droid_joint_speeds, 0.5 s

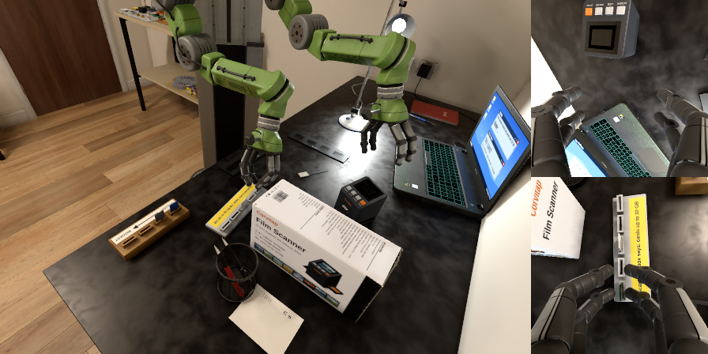R joints -42 15 5 74 124 100 -37, 515 49 798, 41 -19 -89, -63 -76 -13, 13, tips 18 -15 147, 18 14 147, -18 15 147, -18 -14 147. L joints 24 -20 69 52 30 -98 24, 523 400 894, 31 15 -94, -90 -29 -34, 100, tips 18 58 146, 18 -58 147, -18 -58 147, -18 58 147. Torso joints 759. Base. Camera 1058 -51 1303, -73 17 -66, 15 99 8

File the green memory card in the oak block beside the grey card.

[0.00, 0.02, -0.03, -0.05, 0.03, -0.07, 0.06, 0.92, 0.000, 0.006, 0.000, 0.000, -0.005, 0.000, 0.000, -0.004, 0.000, 0.000, 0.006, 0.000, 0.00, 0.00, 0.00, 0.00, 0.00, 0.00, 0.00, 0.21, 0.000, 0.000, 0.000, 0.000, 0.000, 0.000, 0.000, 0.000, 0.000, 0.000, 0.000, 0.000, 0.000, 0.000, 0.000, 0.000]
